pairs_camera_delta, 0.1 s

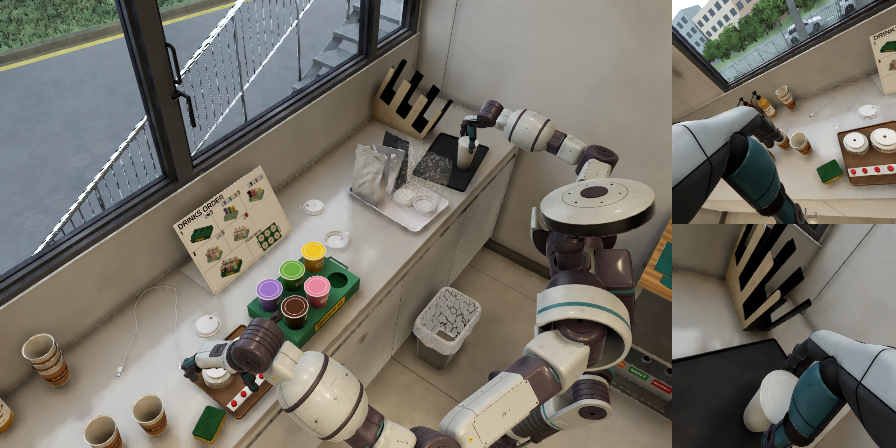R 583 -364 2407, 0 70 71, -8 -71 70, 95, tips 22 1 153, 30 115 155, 6 116 154. L -261 359 1271, -1 71 71, 96 20 -19, 119, tips 22 14 152, 30 -130 154, 6 -130 154. Base. Camera 1579, 1 -71 -71

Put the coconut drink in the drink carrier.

R: position x=+0 y=+10 z=+10 rotation rx=+0.1 ry=-0.1 rz=+0.1 grip=-8 thumb thumb_x=-1 thumb_y=+4 thumb_z=+0 index index_x=+0 index_y=-3 index_z=+0 middle middle_x=+0 middle_y=-5 middle_z=+0 | L: position x=+0 y=+0 z=+0 | base forward=+0 left=+0 turn_left=+0.0
